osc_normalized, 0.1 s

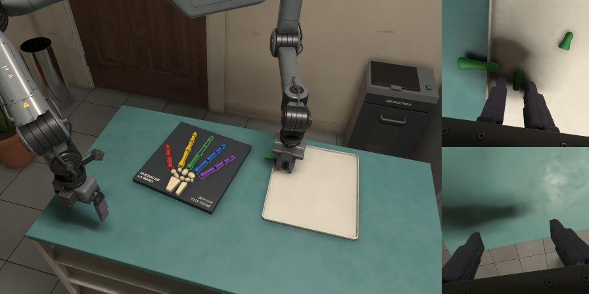R 301 -522 94, 0 0 -100, 70 72 0, 94. L 350 80 18, 0 -1 -100, 69 72 -1, 27. Base. Camera 948 -439 892, -63 30 -72, 43 90 0

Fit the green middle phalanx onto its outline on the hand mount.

[0.000, 0.000, 0.000, 0.000, 0.000, 0.000, -1.00, 0.000, 0.000, 0.000, 0.000, 0.000, 0.000, 1.00, 0.000, 0.000, 0.000]
